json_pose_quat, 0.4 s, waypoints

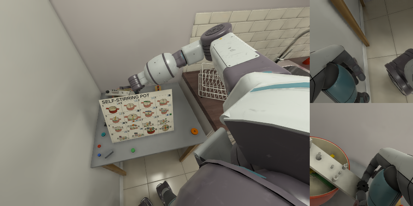R 691 -298 890, 4 -2 -100, 84 -53 4, 10, tips 25 36 133, 27 76 134, 9 56 79. L 79 221 561, -45 -1 -89, -89 0 45, 30, tips 21 -33 153, 30 -83 154, 6 -83 155. Base. Head -36 51. Camera 104 -45 1532, 51 -37 -78, -59 -81 0
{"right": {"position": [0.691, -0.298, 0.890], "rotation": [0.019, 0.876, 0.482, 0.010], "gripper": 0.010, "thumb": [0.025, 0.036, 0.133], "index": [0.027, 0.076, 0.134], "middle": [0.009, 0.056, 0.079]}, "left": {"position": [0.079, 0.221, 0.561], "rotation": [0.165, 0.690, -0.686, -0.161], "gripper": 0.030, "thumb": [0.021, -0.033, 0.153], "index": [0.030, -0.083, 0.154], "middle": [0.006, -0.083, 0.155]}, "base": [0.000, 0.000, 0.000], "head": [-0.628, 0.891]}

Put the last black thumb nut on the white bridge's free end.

{"right": {"rotation": [0.020, 0.876, 0.482, 0.009], "gripper": 0.013, "thumb": [0.025, 0.034, 0.133], "index": [0.027, 0.081, 0.135], "middle": [0.009, 0.056, 0.081]}, "left": {"index": [0.030, -0.084, 0.155]}}
